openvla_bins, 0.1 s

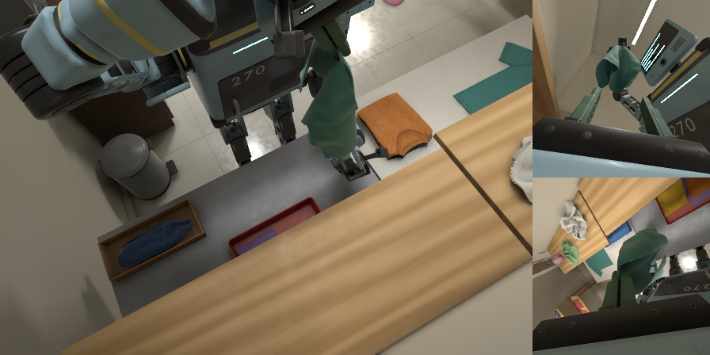R 99 -176 445, 55 25 80, -83 31 47, 2. L 180 -77 794, -41 -22 -88, -32 -87 37, 65. Base. Camera 1045, -6 -37 -93

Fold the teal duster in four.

128 128 128 128 128 128 7 128 128 128 128 128 128 150 128 128 128
